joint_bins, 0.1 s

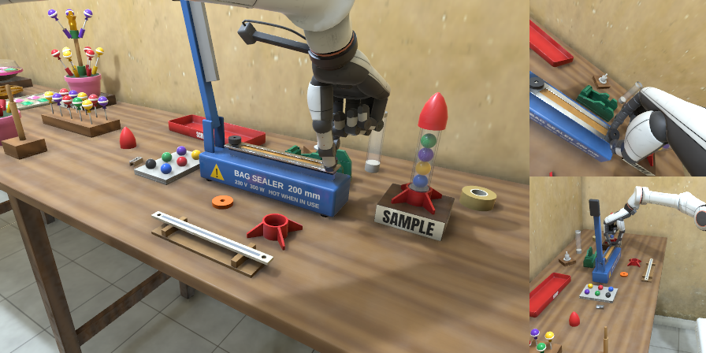R joints 43 28 68 9 68 -68, 642 -405 105, 0 0 -100, 100 -5 0, 7, tips 13 44 176, 29 83 178, 10 63 99, -14 58 89, -30 58 79. Torso joints 262. Base. Camera 59 -600 344, 79 45 -42, 49 -87 0

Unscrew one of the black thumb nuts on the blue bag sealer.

128 128 128 128 128 128 0 128 129 128 129 128 128 128 128 128 128 128 128 128 128 128 128 128 128 128
